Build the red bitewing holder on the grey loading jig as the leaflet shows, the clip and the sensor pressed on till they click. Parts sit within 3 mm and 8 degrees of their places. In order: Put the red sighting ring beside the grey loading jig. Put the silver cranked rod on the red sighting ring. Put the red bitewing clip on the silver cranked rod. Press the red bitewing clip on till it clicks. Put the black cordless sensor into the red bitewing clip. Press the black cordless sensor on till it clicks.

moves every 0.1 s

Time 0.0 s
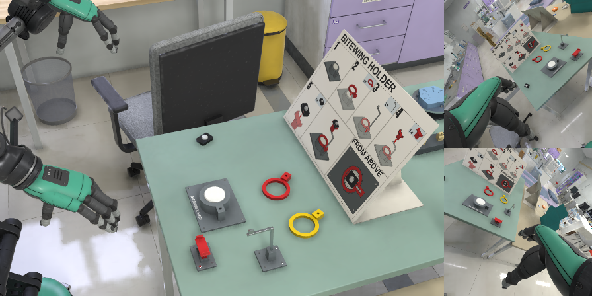C542 R432682399499600500600501510096t515488623i521606624m504606625r487607622l472604602e352648334 L418661505500600501400500491096t515512623i521394624m504394625r487393622l472396602e371667563

hold
R500500499
R500499496
R501498491501500501500
R503497485502500501500e495507495
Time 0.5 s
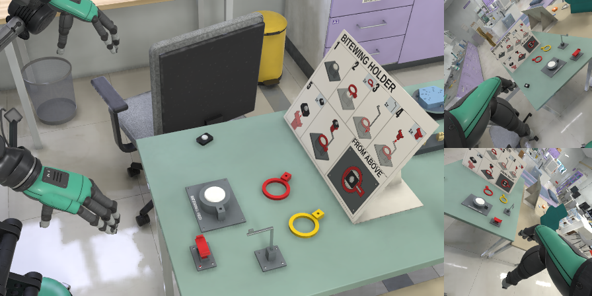C542 R433681398499600500600501510096t515488623i521606624m504606625r487607622l472604602e352650333 L418661505500600501400500491096t515512623i521394624m504394625r487393622l472396602e371667563

R503498480503500502500e493509494
R503498475504500503500e493513492
R503499471504499503500e494518490
R504501468505497503500e494522489
